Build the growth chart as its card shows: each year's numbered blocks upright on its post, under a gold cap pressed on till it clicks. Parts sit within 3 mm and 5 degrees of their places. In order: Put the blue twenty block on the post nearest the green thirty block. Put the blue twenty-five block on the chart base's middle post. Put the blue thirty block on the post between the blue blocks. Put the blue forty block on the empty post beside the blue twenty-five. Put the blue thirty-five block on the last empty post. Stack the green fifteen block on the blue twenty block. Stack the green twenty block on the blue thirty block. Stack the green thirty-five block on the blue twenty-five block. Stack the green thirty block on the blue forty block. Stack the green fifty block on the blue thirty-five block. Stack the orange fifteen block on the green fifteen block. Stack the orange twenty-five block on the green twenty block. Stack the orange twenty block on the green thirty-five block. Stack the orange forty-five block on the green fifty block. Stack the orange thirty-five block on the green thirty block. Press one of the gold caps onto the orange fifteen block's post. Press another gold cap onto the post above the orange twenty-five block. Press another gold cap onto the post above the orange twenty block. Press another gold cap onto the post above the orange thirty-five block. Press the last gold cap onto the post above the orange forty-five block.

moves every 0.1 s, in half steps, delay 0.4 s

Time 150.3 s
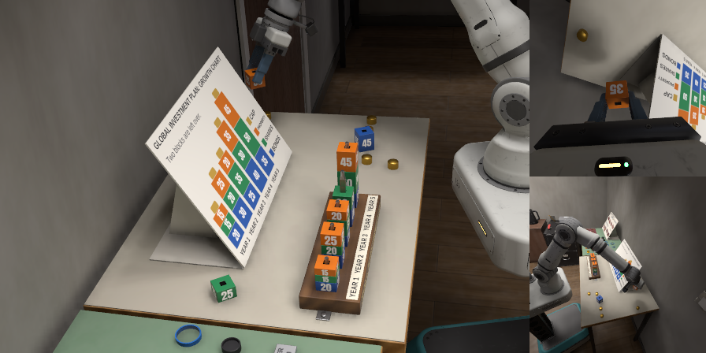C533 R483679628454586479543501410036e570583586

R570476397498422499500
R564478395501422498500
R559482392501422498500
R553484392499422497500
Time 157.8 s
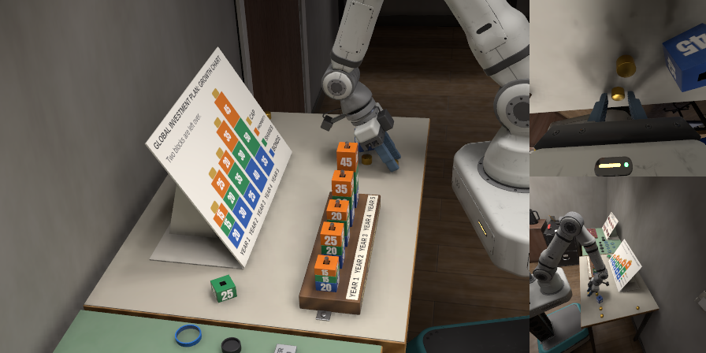C533 R558717582548587487525500597036e562582573

hold
hold
hold
hold
hold
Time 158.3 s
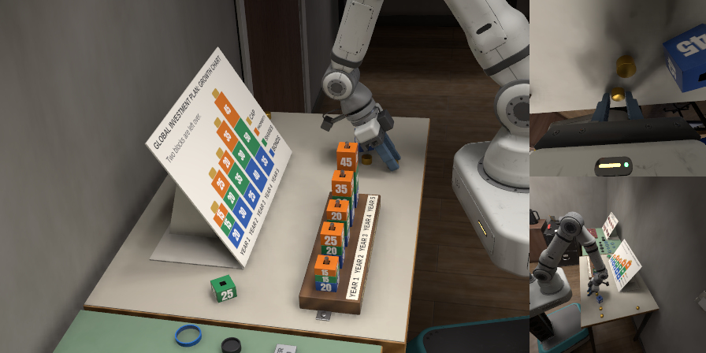C533 R558718582548587487525500597024e562582573

R500478500
R499454497
R496418490
R492394477
R482380458
R475380440498500499500
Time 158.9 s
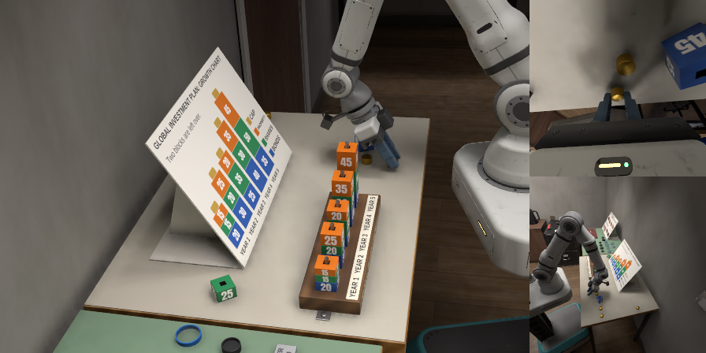C533 R557715582548587487525500597023e563581573

R464392418
R459408404
R452428390
R449442382
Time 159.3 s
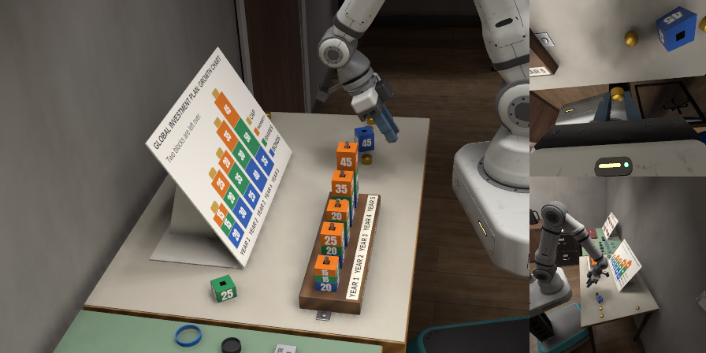C533 R555694577548587488525500597023e578572563

R445460374
R444472372
R441484368
R441494368
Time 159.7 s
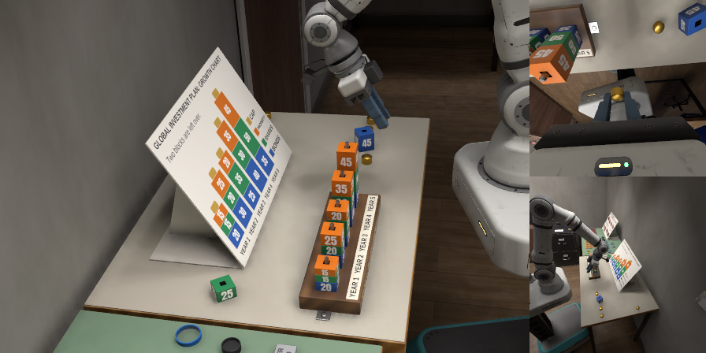C533 R547677557548587488524500597023e588567553

R442504366
R442514366
R441524368
R442532371
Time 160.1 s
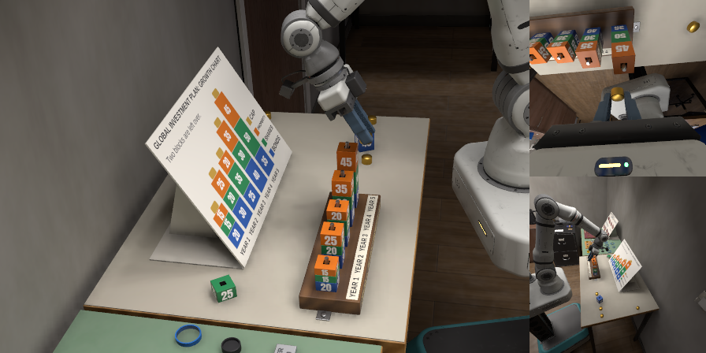C533 R536672532548587488524500597023e585568546

R445544374
R449556382
R457566403500502500500
R468570429
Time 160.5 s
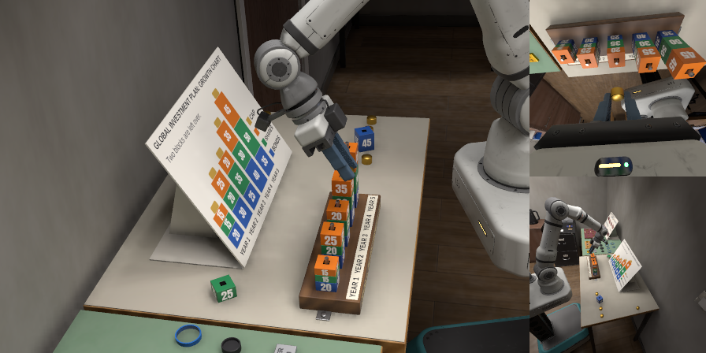C533 R525674506549587488524500597023e573573536

R482558460
R492542482
R497524497
R500514500
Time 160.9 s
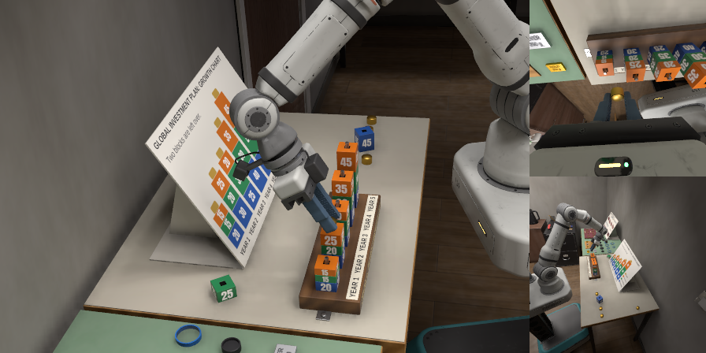C533 R515685485549586488525500597023e559583524

R500508500
hold
hold
hold
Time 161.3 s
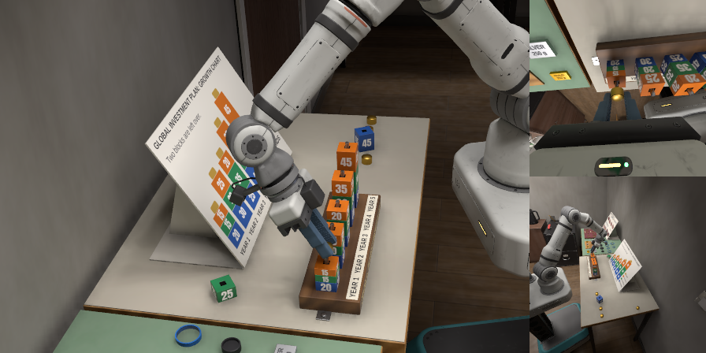C533 R514692481549586487525500597023e554588520

hold
R502500501
R502504501
R502508501
R500510500
R500510500
R500510500
